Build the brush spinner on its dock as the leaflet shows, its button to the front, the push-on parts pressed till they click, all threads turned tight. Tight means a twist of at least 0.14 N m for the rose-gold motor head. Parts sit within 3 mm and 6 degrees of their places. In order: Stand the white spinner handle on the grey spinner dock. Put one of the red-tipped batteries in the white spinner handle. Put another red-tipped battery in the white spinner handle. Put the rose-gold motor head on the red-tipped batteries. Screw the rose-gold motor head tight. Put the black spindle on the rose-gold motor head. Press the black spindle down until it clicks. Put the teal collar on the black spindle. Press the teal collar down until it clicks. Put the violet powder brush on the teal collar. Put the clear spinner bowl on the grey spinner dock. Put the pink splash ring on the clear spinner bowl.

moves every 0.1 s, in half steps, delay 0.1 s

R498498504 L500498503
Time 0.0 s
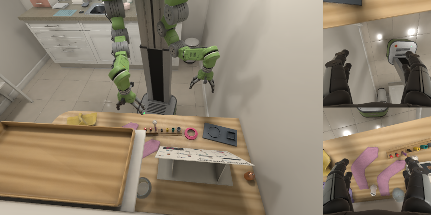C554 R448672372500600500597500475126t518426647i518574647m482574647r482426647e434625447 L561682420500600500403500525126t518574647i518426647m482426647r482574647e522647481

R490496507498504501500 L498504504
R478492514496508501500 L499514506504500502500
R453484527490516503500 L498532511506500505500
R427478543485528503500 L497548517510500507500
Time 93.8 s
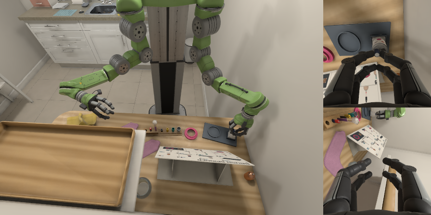C554 R427652351587525457529404503025t518479646i518521647m482520647r482479646e431637429 L603702346492599485592502462009t518511647i518487646m482494644r482505643e573659421

Lt500501500m500499500r500501500
Lt500502500i500499500m500498500r500502500
Lt500502500i500498500m500498500r500502500
Lt500506499i500494499m500494500r500507500
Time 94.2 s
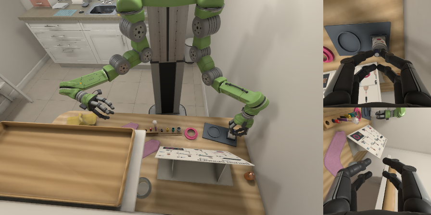C554 R427652351587525457529404503025t518479646i518521647m482520647r482479646e431637429 L603702346492599485592502462013t518514647i518485646m482491644r482507644e573659421

Lt500507500i500493500m500491502r500510502
Lt500505500m500491502r500510502
Li500498501m500493502r500508502
Li500500501
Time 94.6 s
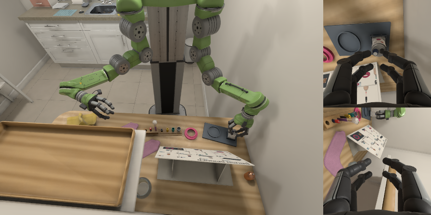C554 R427652351587525457529404503025t518479646i518521647m482520647r482479646e431637429 L603702346492599485592502462026t518520647i518478646m482483646r482517645e573659421

Lm500497501r500503501
L501496502i500501500
L501492502
L500486503
L497476502
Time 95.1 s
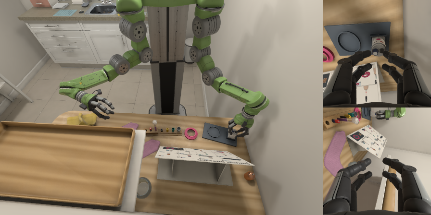C554 R427652351587525457529404503025t518479646i518521647m482520647r482479646e431637429 L603701346492599485592502461026t518521647i518479647m482479647r482520646e573658421

L493466500
L473462497500502500500
L448466493503504500500
R500498503 L415478488504506499500
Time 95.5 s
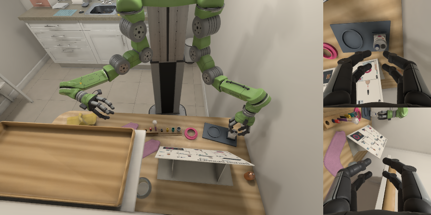C554 R427652351587525457529404503025t518479646i518521647m482520647r482479646e431637429 L600695345492599485592502461026t518521647i518479647m482479647r482520647e572656421

L389492484507508500500
L371500482506510501500
L363502481506510501500
L361504482506508501500
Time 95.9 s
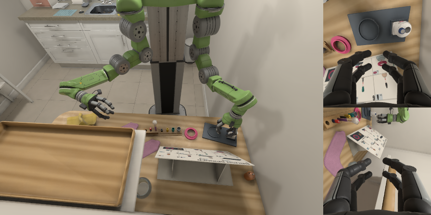C554 R427652351587525457529404503025t518479646i518521647m482520647r482479646e431637429 L579693342492599489590502456026t518521647i518479647m482479647r482520647e565654420

L362502484506508501500
L362502486504508502500
L362502486503510500500
L363504488503510500500
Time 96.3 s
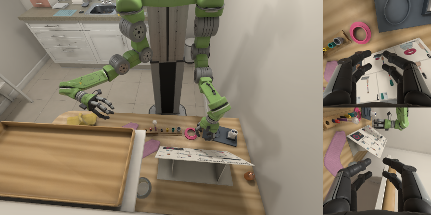C554 R427652351587525457529404503025t518479646i518521647m482520647r482479646e431637429 L549694338492599494587504451026t518521647i518479647m482479647r482520647e555652416

L361502492503508500500
L362502494503508500500
L363502498503510500500
L363502505501510502500
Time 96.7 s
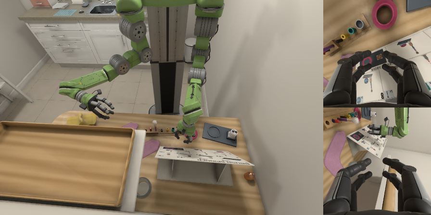C554 R427652351587525457529404503025t518479646i518521647m482520647r482479646e431637429 L520695335493600497584504446026t518521647i518479647m482479647r482520647e544648410

L365502514500512500500
L371506529500516497500
L378510546500522497500
L396516568499526496500
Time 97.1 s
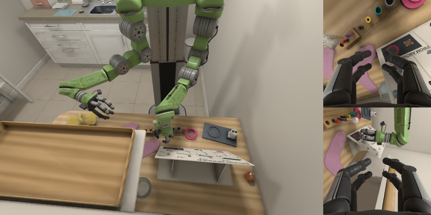C554 R427652351587525457529404503025t518479646i518521647m482520647r482479646e431637429 L491696338495600499578504438026t518521647i518479647m482479647r482520647e530644406

L419520579499530496500
L447524578499528496500
L469524562499522496500
L488522538500512497500
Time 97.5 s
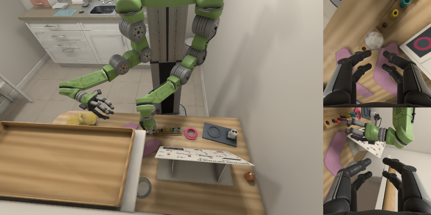C554 R427652351587525457529404503025t518479646i518521647m482520647r482479646e431637429 L472700352499600500565500424026t518521647i518479647m482479647r482520647e522645412

L497516517
L501508504
hold
hold
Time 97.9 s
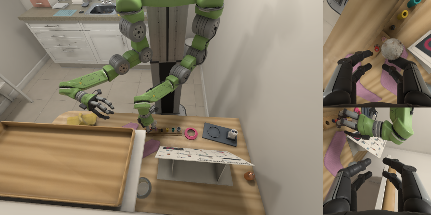C554 R427652351587525457529404503025t518479646i518521647m482520647r482479646e431637429 L470704357500600500560500420026t518521647i518479647m482479647r482520647e521647415

hold
hold
hold
hold
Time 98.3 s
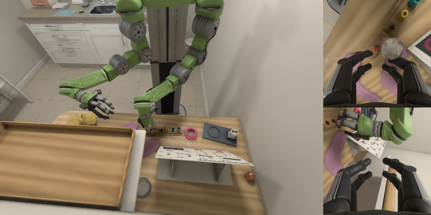C554 R427652351587525457529404503025t518479646i518521647m482520647r482479646e431637429 L470704357500600500560500420026t518521647i518479647m482479647r482520647e521647415

L504498502
hold
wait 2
L501502502
L501508502500502500500
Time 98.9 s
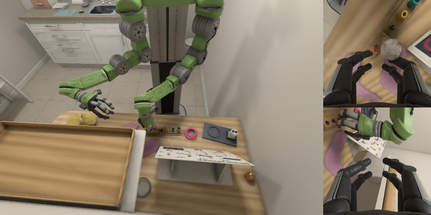C554 R427652351587525457529404503025t518479646i518521647m482520647r482479646e431637429 L470704357500600500561500420026t518521647i518479647m482479647r482520647e522647415

L501518504
L501524504
L502530503
L501528502
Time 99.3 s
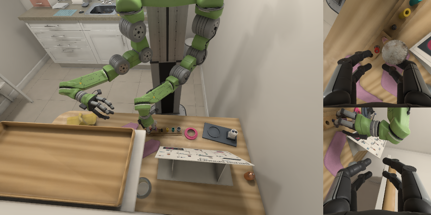C554 R427652351587525457529404503025t518479646i518521647m482520647r482479646e431637429 L470707357500600500560500420026t518521647i518479647m482479647r482520647e521649415

L502522503
L501512502
L502506503
hold
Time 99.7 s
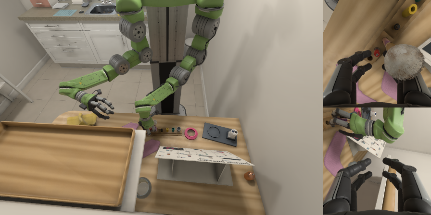C554 R427652351587525457529404503025t518479646i518521647m482520647r482479646e431637429 L470712357500600500560500420026t518521647i518479647m482479647r482520647e521650415

hold
hold
Lt500494500i500505500m500505500r500495500
hold
Lt500494500i500505500m500506500r500495500
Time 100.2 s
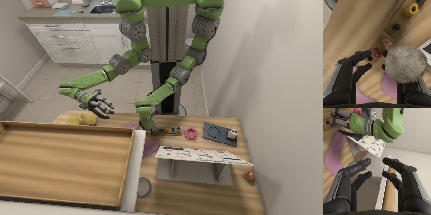C554 R427652351587525457529404503025t518479646i518521647m482520647r482479646e431637429 L470713358500600500560500420024t518519647i518480647m482480647r482520647e522650415

Lt500494500i500505500m500506500r500495500
Li500505500m500506500r500495500
Li500505500r500495500
Lt500496498i500505498m500505498r500496498
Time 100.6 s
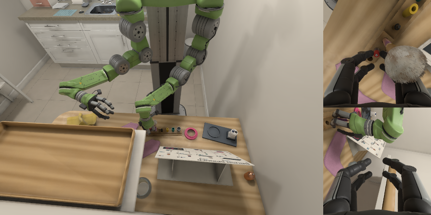C554 R427652351587525457529404503025t518479646i518521647m482520647r482479646e431637429 L470713358500600500560500420011t518512647i518485647m482487647r482513647e522650415

L501500502t500491495i500512494m500511494r500490495
Lt500486493i500518491m500516492r500485492
Li500519491m500513493
Lr500488494
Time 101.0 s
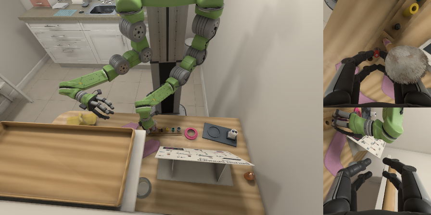C554 R427652351587525457529404503025t518479646i518521647m482520647r482479646e431637429 L470713358500600500560500420008t518511646i518486646m482495644r482507644e522650415

Lt500491497i500513495m500506498r500494498
Lt500495498i500508497m500501500r500499500
hold
hold
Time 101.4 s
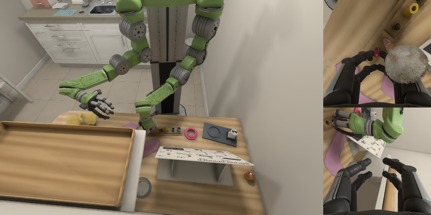C554 R427652351587525457529404503025t518479646i518521647m482520647r482479646e431637429 L470713357500600500560500420009t518511647i518486646m482494644r482507644e522650415

L501492502
L501486502
L503474500
L504464499
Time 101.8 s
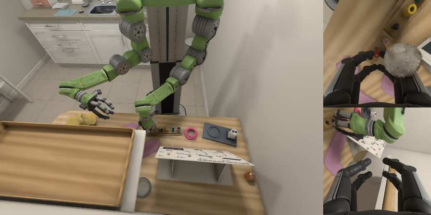C554 R427652351587525457529404503025t518479646i518521647m482520647r482479646e431637429 L470711357500600500560500420009t518512647i518486646m482494644r482507644e521650415

L505454484500500503500
L513450466
L526450444499500506500
L546454427500502507500
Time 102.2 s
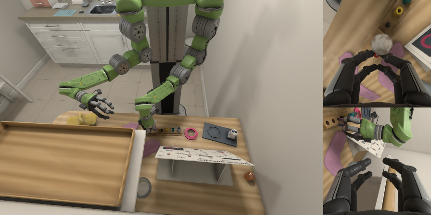C554 R427652351587525457529404503025t518479646i518521647m482520647r482479646e431637429 L472702352499600500560500420009t518512647i518486646m482494644r482507644e522646413

L573460427499506506500
L599464436498510504500
L619472456497516502500
L628478476497520500500
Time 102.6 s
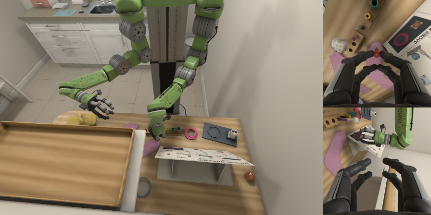C554 R427652351587525457529404503025t518479646i518521647m482520647r482479646e431637429 L488694337494600499555503417009t518512647i518486646m482494644r482507644e527643406

L635486491499520498500t500493497i500509497m500503499r500497499
L638488499499522496500t500492497i500511496m500505498r500495498
L637492505499522496500t500490496i500513495m500507497r500493497
L637492509499522496500t500489495i500515494m500509496r500491496
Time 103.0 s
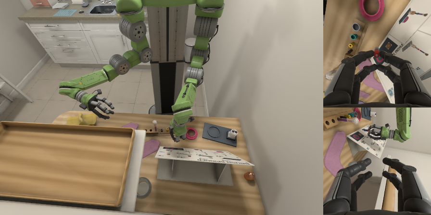C554 R427652351587525457529404503025t518479646i518521647m482520647r482479646e431637429 L516691336495600499542501409009t518511646i518486646m482494644r482507644e540645408

L637492512499522496500t500488495i500517493m500510495r500489495
L638492514499522496500t500487494i500519492m500512494r500488494
L638494516499522496500i500519491
L637494519499522496500
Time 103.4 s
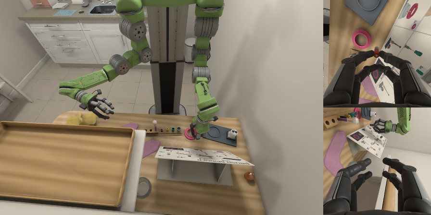C554 R427652351587525457529404503025t518479646i518521647m482520647r482479646e431637429 L545689338497600498527499404008t518511646i518486646m482495644r482506644e551648412

L637494522501522494500
L637494522501520494500e541494510
Re500504500 L635496523499520496500e543490508
L634498524500518497500e544496503
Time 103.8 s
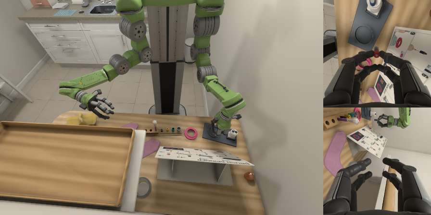C554 R427651351587525457529404503025t518479646i518521647m482520647r482479646e431637429 L574688342499600499511499401008t518511646i518487646m482495644r482506644e561649415

L624504524502518496500
L607506521502516496500
L579512517502510499500
L549518514502506499500
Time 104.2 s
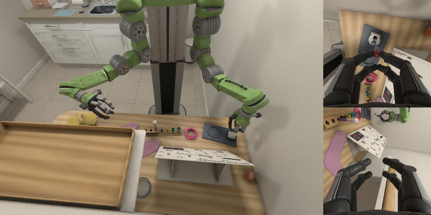C554 R427652351587525457529404503025t518479646i518521647m482520647r482479646e431638429 L598690347500600500499500400008t518511646i518487646m482495644r482506644e570649416

L523516508
L505512504499502498500t501491496i500513495m500506497r500494497
L501504502t501495497i500508497m500501499r500499499
hold
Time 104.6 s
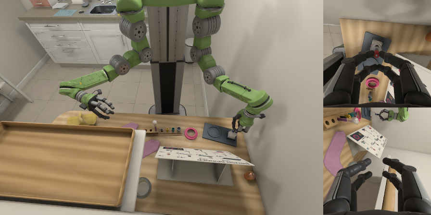C554 R427652351587525457529404503025t518479646i518521647m482520647r482479646e431638429 L603693348500600500497500400008t518511646i518486646m482495644r482507644e573651416

hold
Lt500494498i500508497
hold
hold
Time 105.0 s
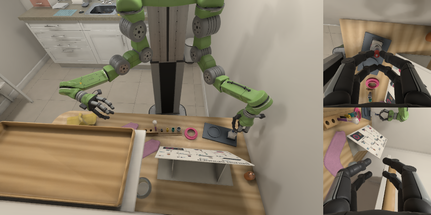C554 R427652351587525457529404503025t518479646i518521647m482520647r482479646e431638429 L603693348500600500497500400009t519512646i518486646m482494644r482507644e573651416

hold
hold
L497500502
hold
hold
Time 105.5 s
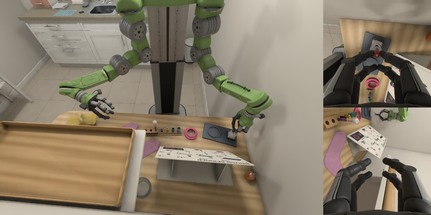C554 R427652351587525457529404503025t518479646i518521647m482520647r482479646e431638429 L603693348500600500497500400009t519512646i518486646m482494644r482507644e572651416

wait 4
L501500502
L502506503500500503500
L504510502
L502510503
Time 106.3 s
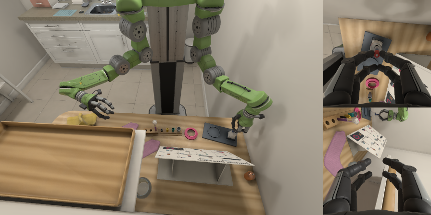C554 R427652351587525457529404503025t518479646i518521647m482520647r482479646e431638429 L603694348499600500497500400009t519512646i518486646m482494644r482507644e573651416

L501510502
L500510503
L501508502i501508497
Li501508497
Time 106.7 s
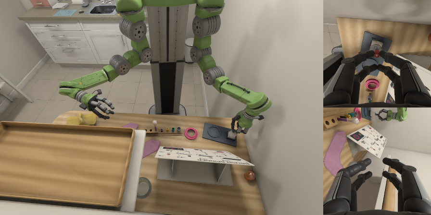C554 R427652351587525457529404503025t518479646i518521647m482520647r482479646e431638429 L603696348499600500497500400009t519512646i518486646m482494644r482507644e573652416

Li501508497
Li502508497
Li502508497
Re500490500 L500502503i502508497e500492500
L500510503i502508497
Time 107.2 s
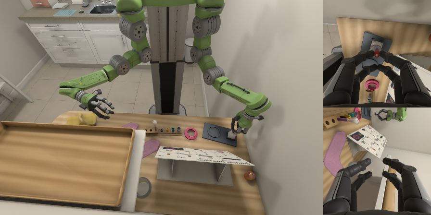C554 R427652351587525457529404503025t518479646i518521647m482520647r482479646e431638429 L603697348499600500497500400009t519512646i518486646m482494644r482507644e573653416

L500518503i502508497
L500528503i502508497
L501526502i502508497
L501522502i502508497
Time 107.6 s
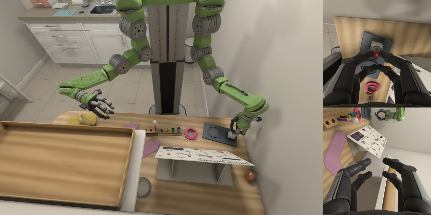C554 R427652351587525457529404503025t518479646i518521647m482520647r482479646e431637429 L603701348499600500497500400009t519512646i518486646m482494644r482507644e572653417

L501514502i502508497
Li502508497
Li502508497
Li502508497
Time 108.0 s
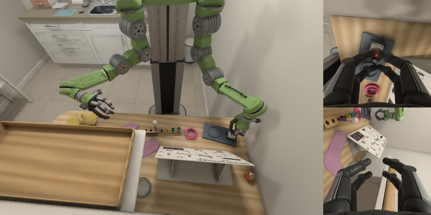C554 R427652351587525457529404503025t518479646i518521647m482520647r482479646e431637429 L603704348499600500497500400009t519512646i518486646m482494644r482507644e572655417

Lt499494497i503508497
Lt500497499i501504499m500501500r500499500
Lt501500500i500501500m500501500r500499500
Lt501501500i500499500m500499500r500501500
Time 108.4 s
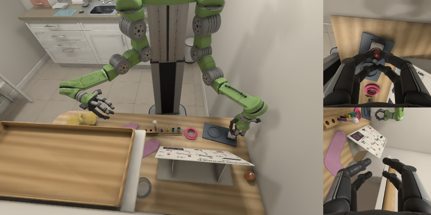C554 R427652351587525457529404503025t518479646i518521647m482520647r482479646e431637429 L603704348499600500497500400010t518512646i518486646m482494644r482508644e572655417

Lt500502500i500498500m500498500r500502500
Lt500502500i500498500m500497500r500503500
Lt500503500i500497500m500497500r500503500
Lt500506500i500495500m500491501r500507501
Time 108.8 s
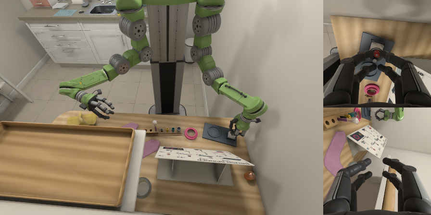C554 R427652351587525457529404503025t518479646i518521647m482520647r482479646e431637429 L603704348499600500497500400014t519514647i518484647m482491644r482510644e572655417

Li500497500m500491502r500508502
Lm500492502r500507502
Lt499501500m500495501r500505501
hold
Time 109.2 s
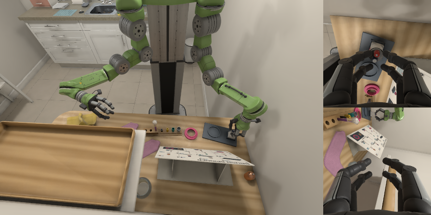C554 R427652351587525457529404503025t518479646i518521647m482520647r482479646e431637429 L603704348499600500497500400023t519520647i518481647m482483646r482518646e572655417

hold
L500496503
L500494503
L500486500
L501478502
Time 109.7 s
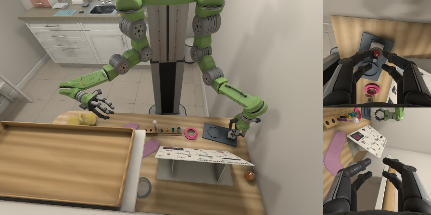C554 R427652351587525457529404503025t518479646i518521647m482520647r482479646e431637429 L603703348499600500497500400023t518520647i518481647m482481646r482520646e572655417

R504504505 L496464505499496498500
R504512509503500498500 L487450509498490497500
R508528519506500491500 L475434516491478494500
R514548527508502487500 L463424527485462493500
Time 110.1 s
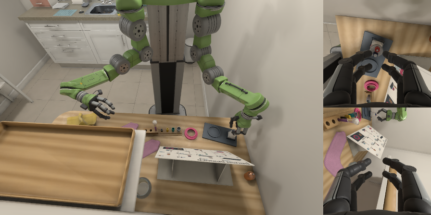C554 R428653352587525457528404502025t518479646i518521647m482520647r482479646e432637429 L602696349501600499500499400023t518520647i518481647m482481646r482520646e571652418

R521570536512502482500 L455414537481448494500
R524586544514502478500 L453408544477436499500
R526588546515502477500 L456410544475434503500
R525580541515500479500 L465420540477440506500
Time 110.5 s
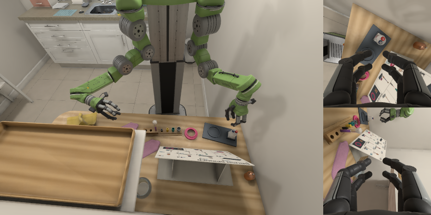C554 R432666359589517457516401494025t518479646i518521647m482521647r482479646e435642433 L593679355507599486534484407023t518520647i518481647m482481646r482520646e564649430

R521562532511500485500 L475438530483452507500e483480537
R515542521507500490500e502508503 L485458521489468505500e491494519
R511524512505500494500 L493478510494482505500e497502507
L499492506
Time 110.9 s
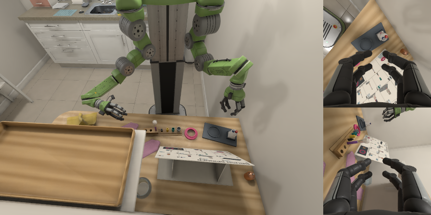C554 R436680365590509458503401486025t518479646i518521647m482521647r482479646e436646435 L587665361511596476564474428023t518520647i518481647m482481646r482520646e561645439

R502500503 L502498503500498500500
hold
hold
B503500500
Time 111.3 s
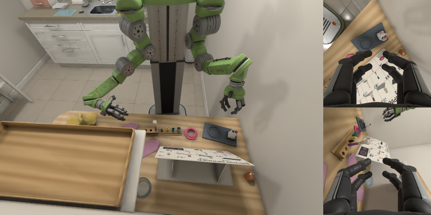C554 R437681366590509458502401484025t518479646i518521647m482521647r482479646e437646435 L587664361511596475567474430023t518520647i518481647m482481646r482520646e560646439

B511499501
B522497501
B534495502
B544495503
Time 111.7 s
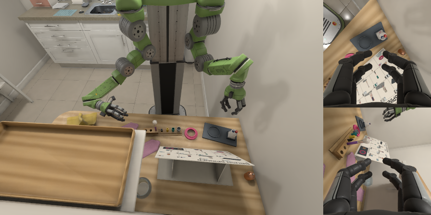C554 R436680363590509458502401485025t518479646i518521647m482521647r482479646e436646431 L587664359511596474567474430023t518520647i518481647m482481646r482520646e560645435

B550494503
B554494503
B554493503
B551494504
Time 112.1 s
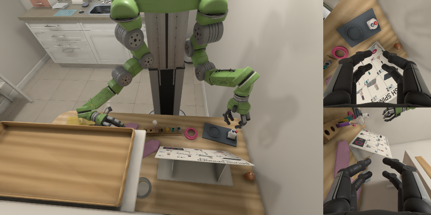C554 R435681340591509459503401484025t518479646i518521647m482521647r482479646e435646410 L586664337511596475567474431023t518520647i518481647m482481646r482520646e559645415

B545494503
B537496503
B527497502
B516498501
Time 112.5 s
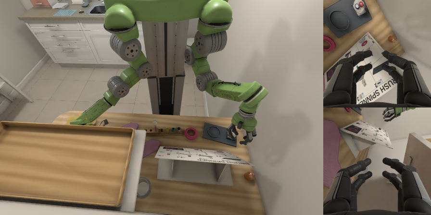C554 R435681320591509460503401484025t518479646i518521647m482521647r482479646e434646390 L586664318512596475568474431023t518520647i518481647m482481646r482520646e557645396

hold
hold
hold
hold
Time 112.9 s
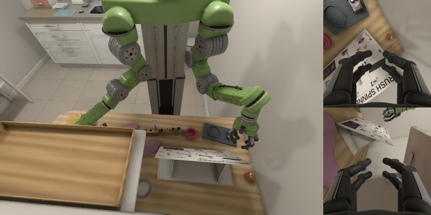C554 R435681316591509460503401485025t518479646i518521647m482521647r482479646e433646386 L586664315512596475568474432023t518520647i518481647m482481646r482520646e557645392

hold
hold
hold
hold
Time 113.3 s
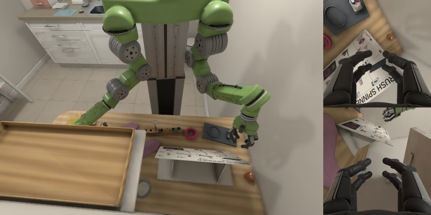C554 R435681316591509460503401484025t518479646i518521647m482521647r482479646e433646386 L586664315511596475568474432023t518520647i518481647m482481646r482520646e557645392

hold
L504492492501492502500t500502500i500497500m500497501r500503501
L510488473504482505500t500508500i500492500m500492501r500508501e512484459
Re500502500 L520476446505464511500t500513500i500487500m500487500r500513500e523466429
